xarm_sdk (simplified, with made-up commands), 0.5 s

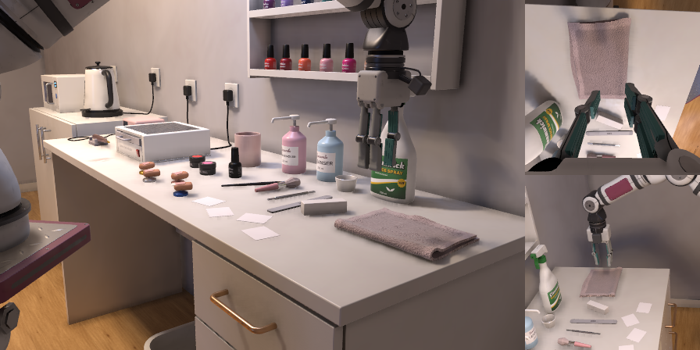R 644 -550 898, 0 0 -100, -73 68 0, 40. Camera -243 -495 1073, 96 16 -23, 17 -99 0
arm.set_servo_cartesian([644.1, -550.0, 898.2, 179.8, 0.0, -133.2])
arm.set_gripper_position(283)

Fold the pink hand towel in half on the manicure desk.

arm.set_servo_cartesian([640.0, -541.8, 901.8, 179.7, 0.1, -133.2])
